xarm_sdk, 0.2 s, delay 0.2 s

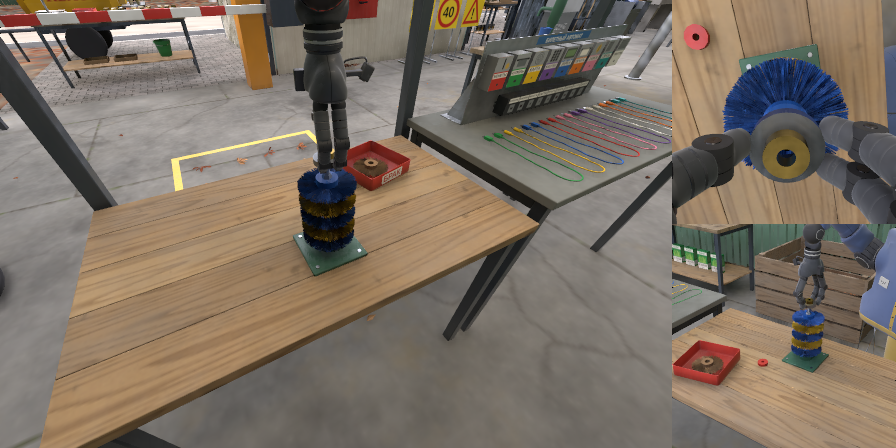R 632 -7 270, 0 0 -100, -98 -18 0, 47, tips 0 -35 177, 15 35 178, -15 35 178. Camera 139 -7 535, 73 -3 -68, -4 -100 0
arm.set_servo_cartesian([632.4, -6.7, 269.6, 179.9, -0.2, -79.5])
arm.set_gripper_position(264)
arm.move_thumb(0.0, -34.9, 176.6)
arm.move_index(15.2, 34.7, 177.7)
arm.move_middle(-15.2, 35.3, 177.9)

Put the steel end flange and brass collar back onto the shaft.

arm.set_servo_cartesian([631.4, -6.1, 257.7, 179.9, -0.3, -79.5])
arm.set_gripper_position(181)
arm.move_thumb(0.0, -25.1, 173.5)
arm.move_index(15.2, 27.1, 176.0)
arm.move_middle(-15.2, 26.8, 176.0)
